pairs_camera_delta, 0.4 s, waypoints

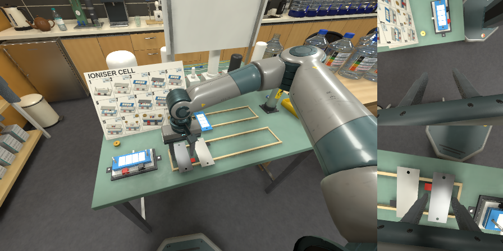R -25 120 597, 0 70 71, -96 19 -19, 65. L -453 -46 352, 0 70 71, 28 68 -67, 66. Base. Camera 1334, 0 -70 -71

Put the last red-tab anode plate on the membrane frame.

R: position x=+0 y=+2 z=+2 rotation rx=+0.1 ry=+0.0 rz=+0.0 | L: position x=+0 y=+0 z=+0 | base forward=+0 left=+0 turn_left=+0.0
